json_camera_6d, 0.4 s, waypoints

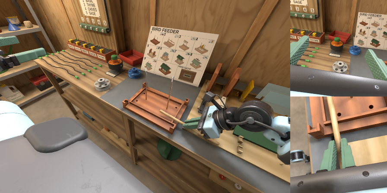R 172 114 458, -54 31 78, 55 -57 61, 11. L -371 -157 349, 39 -56 73, 90 39 -18, 110. Base. Head 34 43. Camera 437, 0 -73 -68
{"right": {"position": [0.172, 0.114, 0.458], "rotation": [-0.634, -0.760, -0.139, 0.551, -0.571, 0.609], "gripper": 0.011}, "left": {"position": [-0.371, -0.157, 0.349], "rotation": [0.189, -0.728, -0.659, 0.903, 0.393, -0.176], "gripper": 0.110}, "base": [0.000, 0.000, 0.000], "head": [0.588, 0.754]}

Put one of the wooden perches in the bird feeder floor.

{"right": {"position": [0.142, 0.084, 0.431], "rotation": [-0.638, -0.755, -0.152, 0.544, -0.582, 0.605], "gripper": 0.000}, "left": {"position": [-0.371, -0.157, 0.349], "rotation": [0.189, -0.728, -0.659, 0.903, 0.393, -0.176], "gripper": 0.110}, "base": [0.000, 0.000, 0.000], "head": [0.588, 0.754]}
